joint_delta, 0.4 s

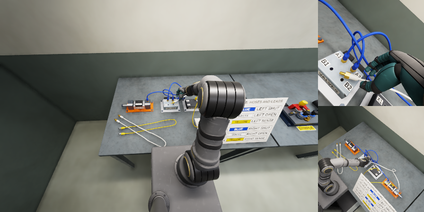R joints -4 18 -18 118 -111 -26 105, 502 -18 962, -2 16 -99, 99 14 0, 22, tips 13 22 105, 20 57 106, 5 57 105. Torso joints 581. Base. Camera 12 155 1544, 59 -3 -81, -6 -100 0

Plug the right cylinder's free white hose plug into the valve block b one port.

R538576537474613501382501t500500500i500500500m500499500 B500500500
